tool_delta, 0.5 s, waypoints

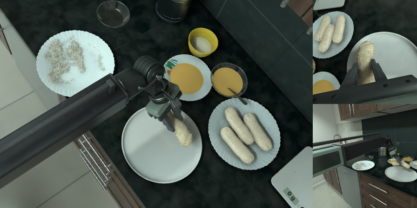R 241 1032 386, 46 85 -24, -58 9 -81, 35. Camera 2030, 16 91 39, 99 -17 0

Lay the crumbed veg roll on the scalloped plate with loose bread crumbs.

R441500465511498481499
